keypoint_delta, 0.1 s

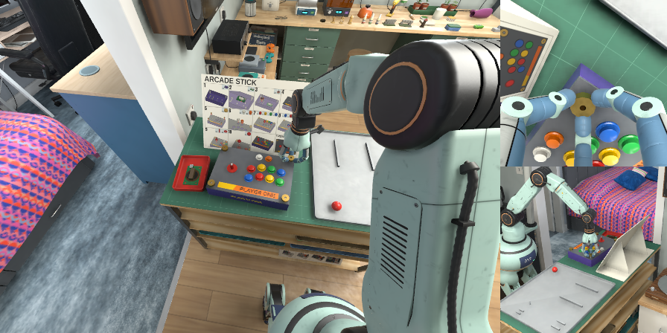R 157 588 441, 0 100 0, -13 0 -99, 20, tips 0 -18 146, 15 9 145, -16 9 146. Base. Camera 673, 0 83 56, 100 0 0

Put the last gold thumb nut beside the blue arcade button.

R500505500498500485502500515t500508496i492495496m509493495
